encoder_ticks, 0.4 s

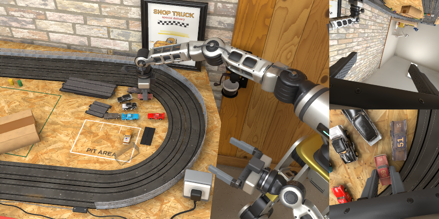R joints 86 78 -114 39 -68 72 -9, 320 -712 15, 0 0 -100, -56 -83 0, 24. L joints 57 21 -67 121 -154 29 -142, 383 -153 273, 33 -94 0, 94 33 0, 110. Torso joints 370. Camera 832 222 1083, -37 -56 -74, -83 55 0
3031,2937,749,2486,1274,2871,1945,24,2701,2287,1282,3429,293,2382,429,110,370

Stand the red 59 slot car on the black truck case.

3057,2946,754,2501,1247,2890,1953,18,2701,2287,1283,3429,293,2382,429,110,370
